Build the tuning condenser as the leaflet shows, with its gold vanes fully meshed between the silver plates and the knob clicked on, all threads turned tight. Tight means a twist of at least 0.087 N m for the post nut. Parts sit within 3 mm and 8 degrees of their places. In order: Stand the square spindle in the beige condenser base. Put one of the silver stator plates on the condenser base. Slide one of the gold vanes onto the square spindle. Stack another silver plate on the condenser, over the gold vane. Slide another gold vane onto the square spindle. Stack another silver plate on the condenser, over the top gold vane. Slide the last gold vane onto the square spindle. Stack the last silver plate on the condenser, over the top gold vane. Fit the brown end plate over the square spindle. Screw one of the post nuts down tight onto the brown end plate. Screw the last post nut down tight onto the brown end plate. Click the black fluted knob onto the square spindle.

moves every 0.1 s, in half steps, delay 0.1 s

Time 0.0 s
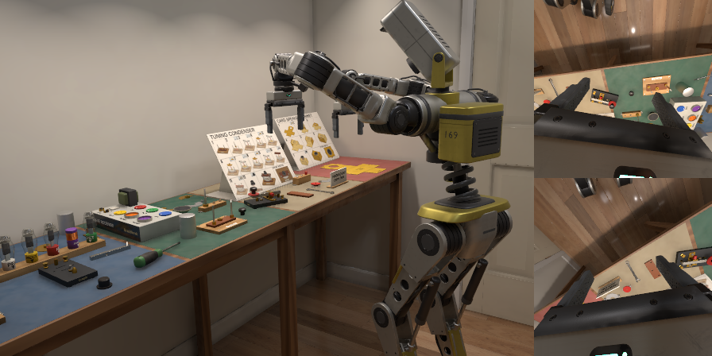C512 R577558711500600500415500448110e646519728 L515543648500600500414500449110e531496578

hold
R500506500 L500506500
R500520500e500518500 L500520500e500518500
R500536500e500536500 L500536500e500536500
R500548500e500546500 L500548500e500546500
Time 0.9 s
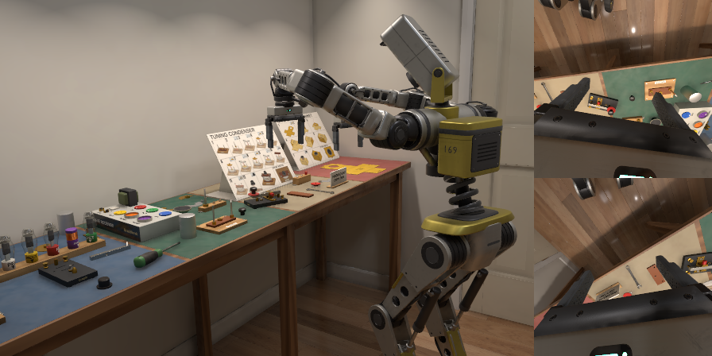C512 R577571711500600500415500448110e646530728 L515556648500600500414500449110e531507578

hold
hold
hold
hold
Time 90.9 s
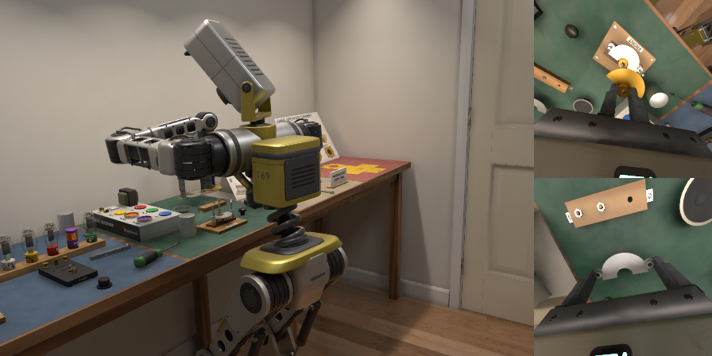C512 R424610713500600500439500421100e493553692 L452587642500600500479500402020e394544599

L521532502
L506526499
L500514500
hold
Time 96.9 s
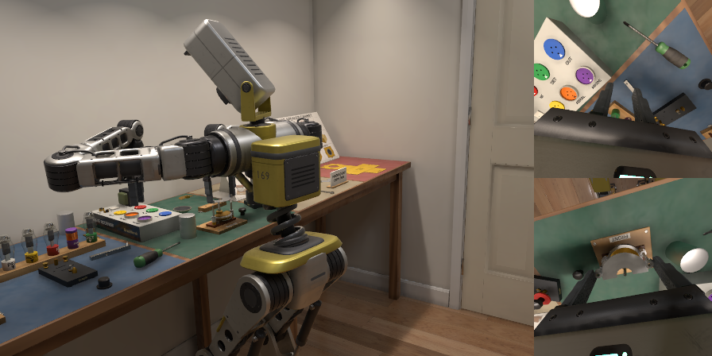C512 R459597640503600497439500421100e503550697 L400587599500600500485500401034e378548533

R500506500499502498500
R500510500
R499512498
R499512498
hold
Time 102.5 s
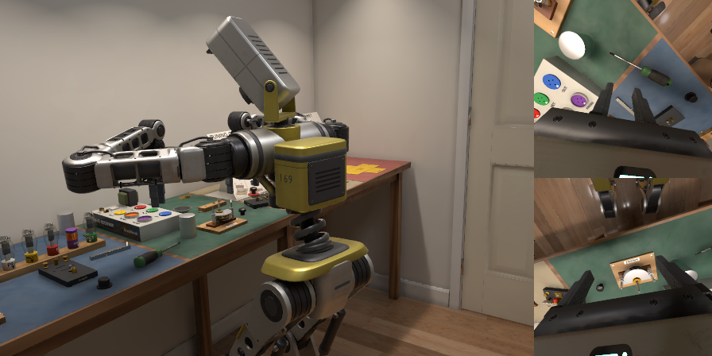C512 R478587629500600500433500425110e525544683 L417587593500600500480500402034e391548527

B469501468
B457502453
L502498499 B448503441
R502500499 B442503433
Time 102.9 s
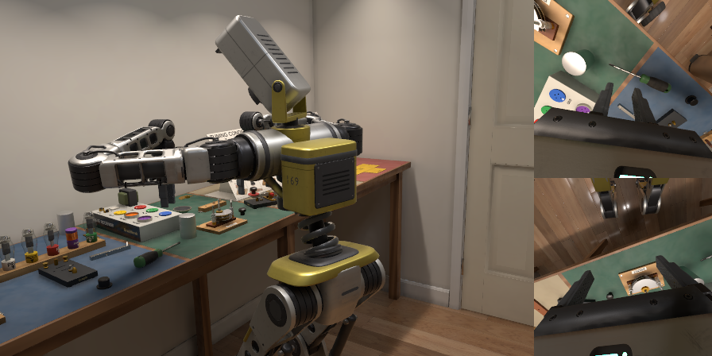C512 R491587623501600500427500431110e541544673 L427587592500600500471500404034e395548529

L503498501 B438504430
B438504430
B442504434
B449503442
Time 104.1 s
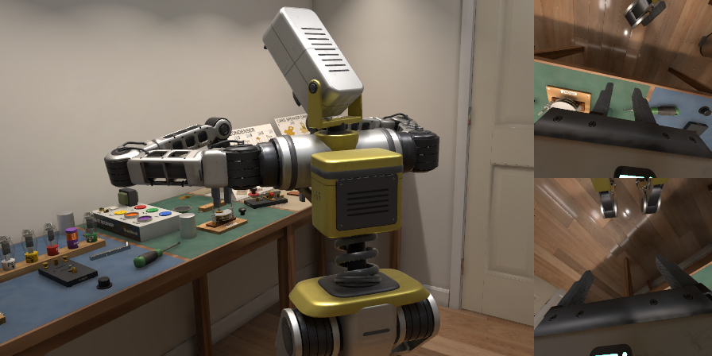C512 R536587592500600500407500464110e602544619 L465587587500600500437500422034e412548541

R501502502 B549498451
B556497445
L501500502 B561497440
B565496436
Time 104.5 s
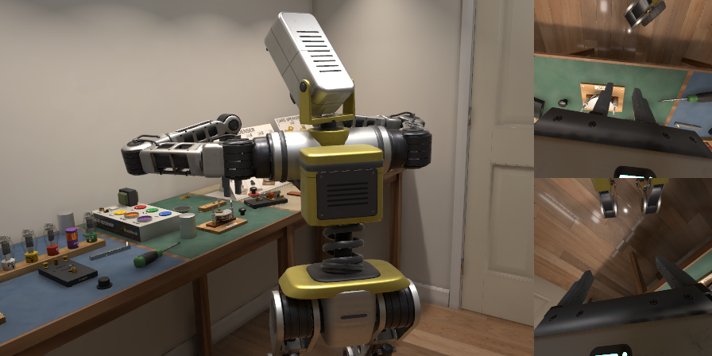C512 R543587612500600500403500477110e612544629 L472587617500600500427500432034e413548579

B567496434
B567495434
R502500499 B565496436
L502500499 B561496439
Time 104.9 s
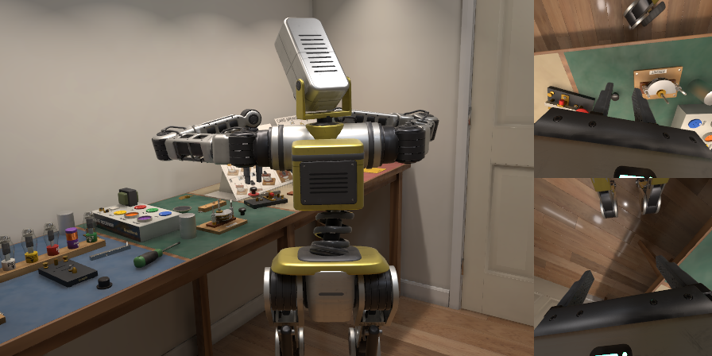C512 R557587638500600499400500497110e628544642 L488587657500600500415500447034e423548631

B556497444
B549498451
B541499460
B532499469
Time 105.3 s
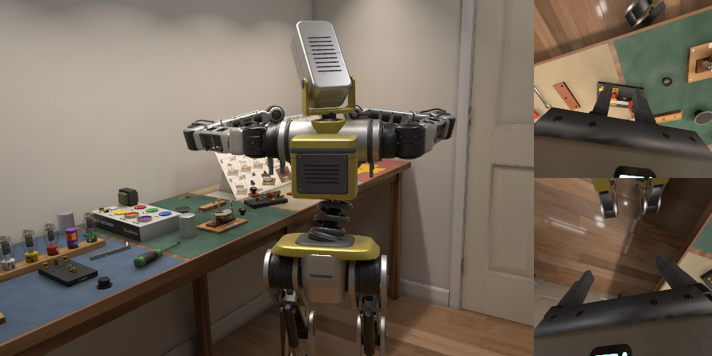C512 R573587658500600499401500514110e644544649 L509587689500600499407500463034e440548674

B521499479
R497500499 L497498499 B510500490
L497498497
R497498499
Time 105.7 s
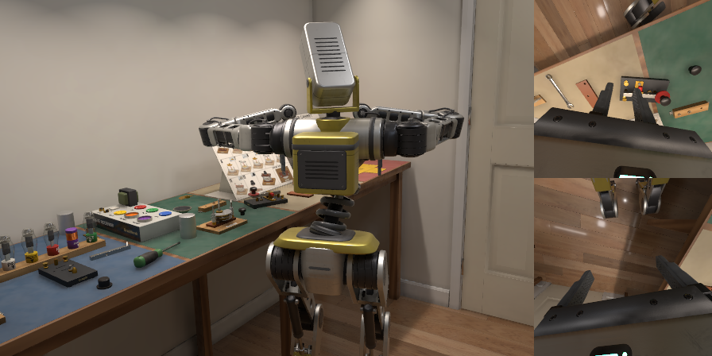C512 R581587665500600499402500521110e651544652 L519587700500600499405499469034e449548690

hold
hold
hold
L484500499500506500508
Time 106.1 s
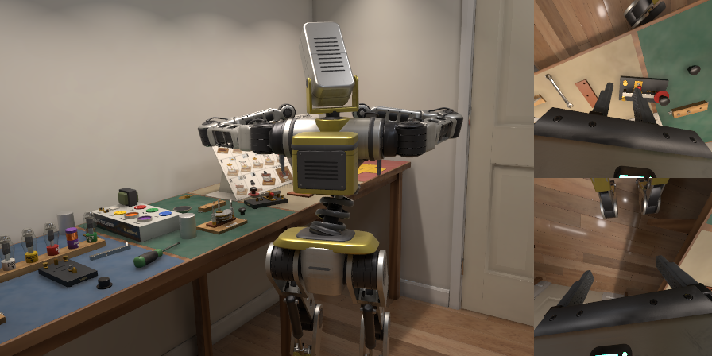C512 R580587665500600499402500520110e650544652 L518587700500600500405500469034e448548690

L463500497500514500500
L429502495500524500500
L402502492500534500500
L384502492500542500500
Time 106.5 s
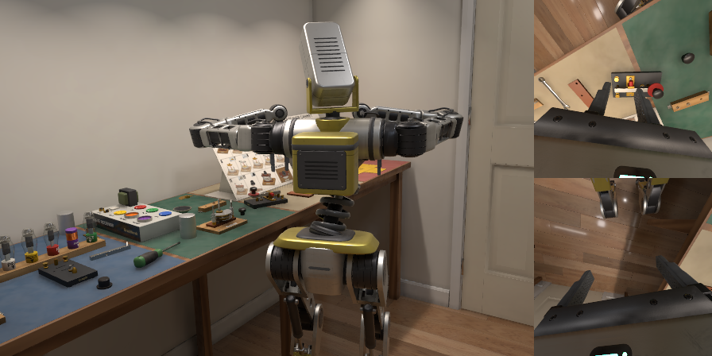C512 R580587665500600499402500520110e650544652 L507587699500600500402500482042e442547683

L378502494500546500500
L377502501500548500500
L379502510500548500500
L379502520500548500500e478490413
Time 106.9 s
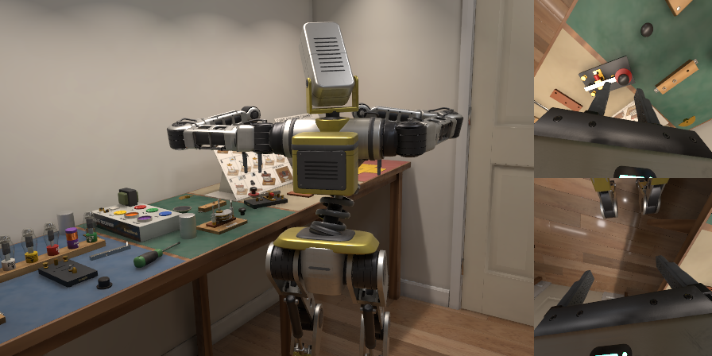C512 R580587665500600499402500520110e650544652 L481588699501600500401500515042e426545657

L381504528500550500500e489496437
L385504537501550502500e494502463
L388504547501550502500
L393502558501552502500
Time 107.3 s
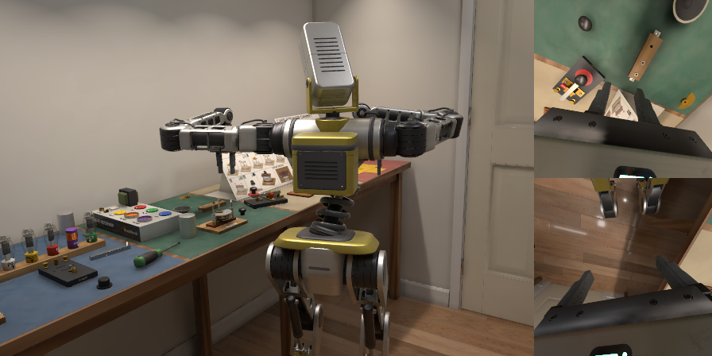C512 R580587665500600500402500520110e650544652 L456588705501600500413501549042e423543642

L397502567501552502500
L405502577501550502500
L411504583501548502500
L416506589501548502500
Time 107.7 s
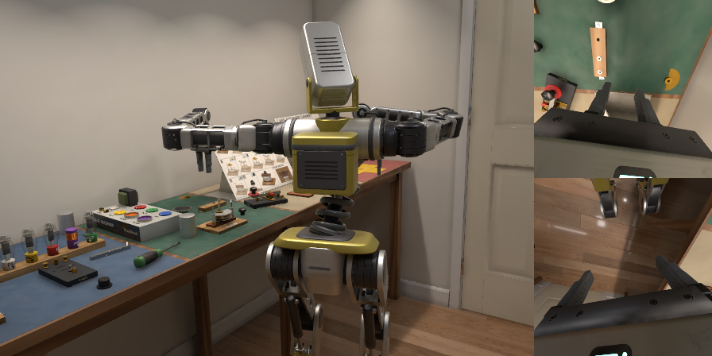C512 R580587665500600500402500520110e650544652 L434589719501600500436500577042e424544647

L420510594500546500500
L433528588500542500500
L444548579501536502500
L460574560502526504500
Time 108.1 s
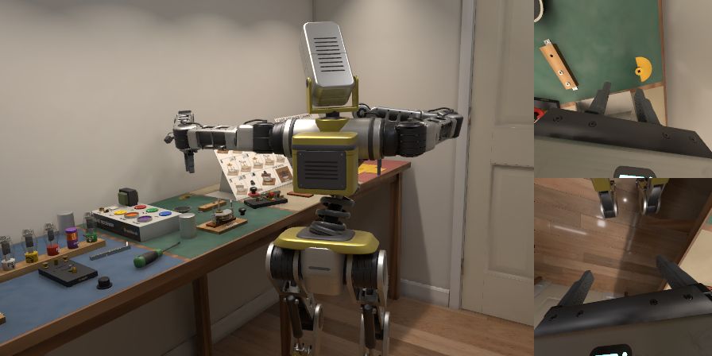C512 R580587665500600500402500520110e650544652 L417593737501600499463501593042e430546665

L477600537501516502500
L491594519503508501500
L500566509
L503534503
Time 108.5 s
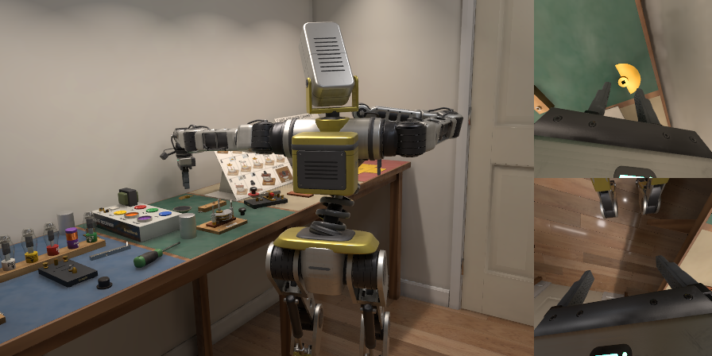C512 R580587665500600500402500520110e650544652 L412611744500600500473500596042e436551676

hold
L501502502
hold
hold
L501508502
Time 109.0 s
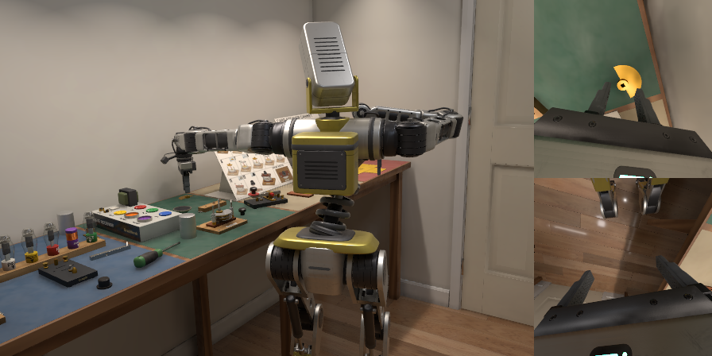C512 R580587665500600499402500520110e650544652 L413614744500600500473500596042e436553676

L500518500498500501500
L500524500
L500526500
L502520499
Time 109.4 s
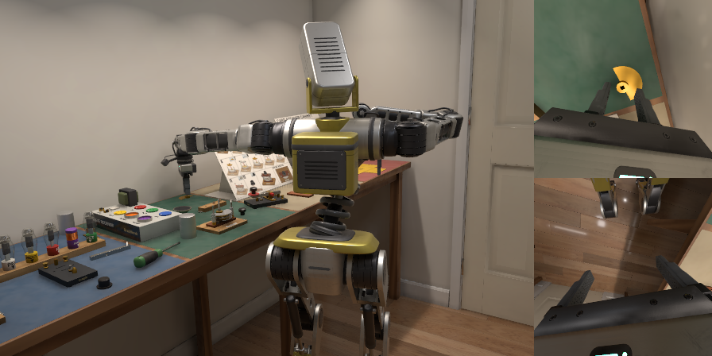C512 R580587665500600499402500520110e650544652 L413617744500600500473500596042e437554677

L502512499500500500470
L500506500
hold
hold
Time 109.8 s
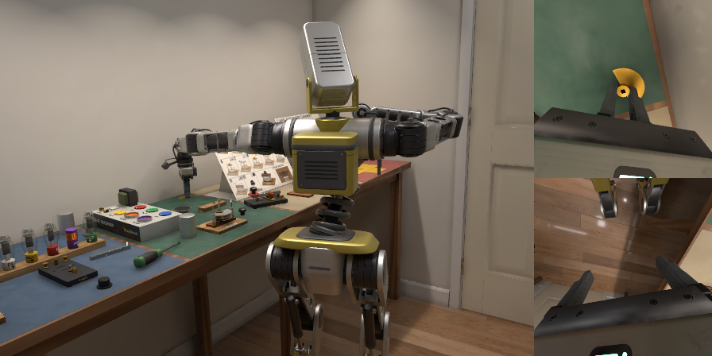C512 R580587665500600500402500520110e650544652 L413620744500600500473500596021e438555678

hold
L500490500
L500472500
L500438500
L500404500
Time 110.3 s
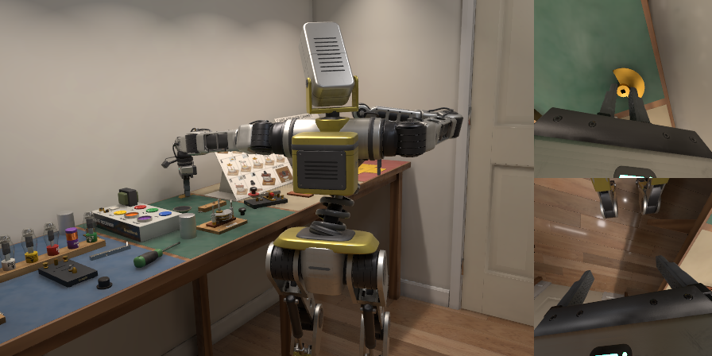C512 R580587665500600499402500520110e650544652 L413617744500600500473500596021e437554677

L500386500
L501384502e503466505
L501406502
L500438500
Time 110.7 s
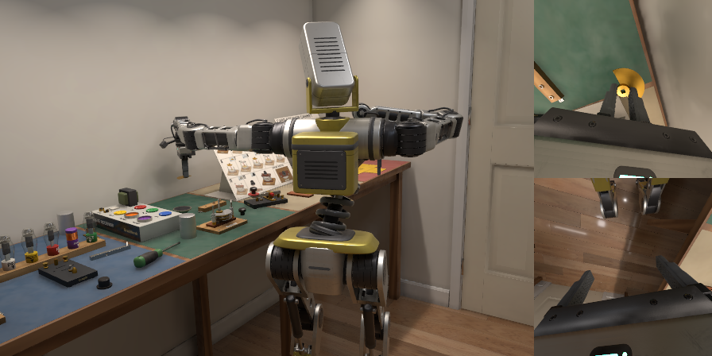C512 R580587665500600499402500520110e650544652 L413595744500600500473500596021e436548677

L500470500
hold
hold
hold
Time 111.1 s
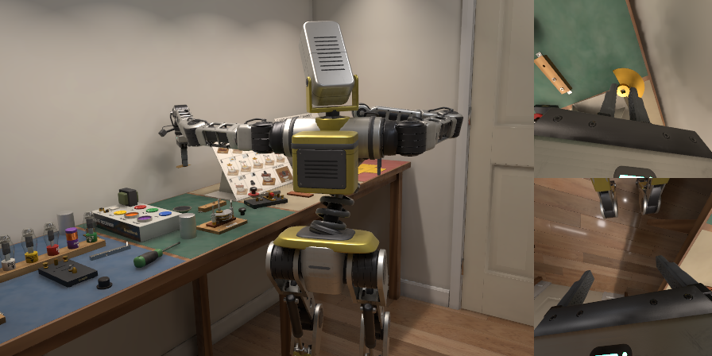C512 R580587665500600499402500520110e650544652 L413586744500600500473500596021e438545678

L500500500
hold
L499500498
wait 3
L503500483502500499500
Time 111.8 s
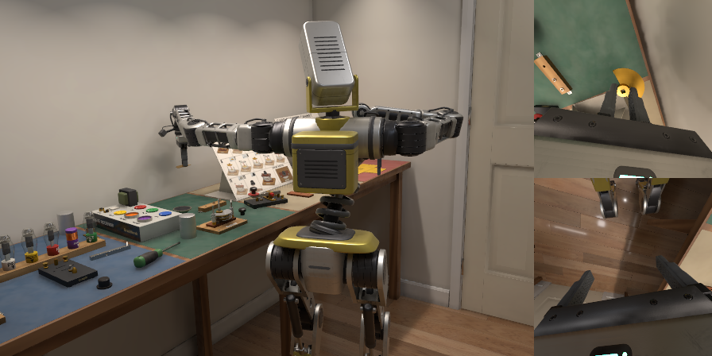C512 R580587665500600499402500520110e650544652 L413586744500600500473500596021e437545678

L512500464
L524496438
L539494423
L557488414e459496407
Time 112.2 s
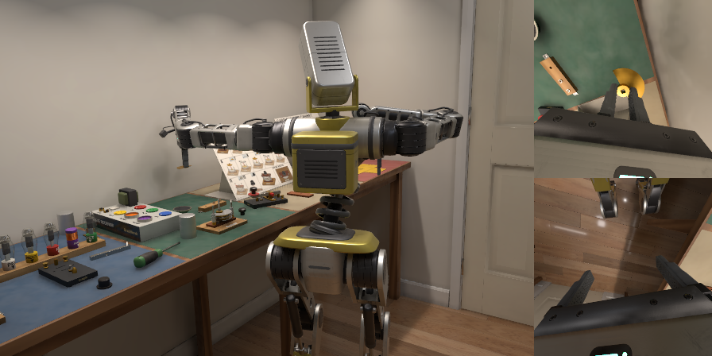C512 R580587665500600499402500520110e650544652 L415586737499600501473499596021e431545668

L582478414e469498419
L603464433e485500448
L618452461e497500495
L619448491
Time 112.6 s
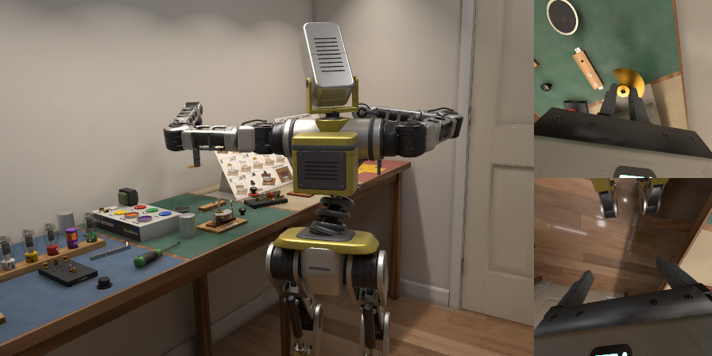C512 R580587665500600500402500520110e650544652 L432582720500600501473499596021e424544650

L615446515
L595454525
L565468521
L534482513
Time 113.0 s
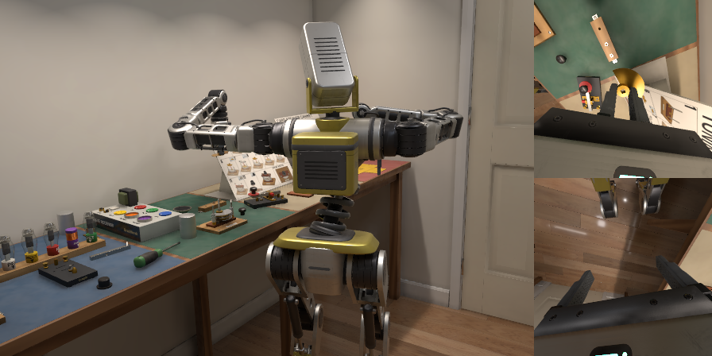C512 R580587665500600499402500520110e650544652 L455571721500600500473500596021e428545661

hold
hold
hold
B499500502
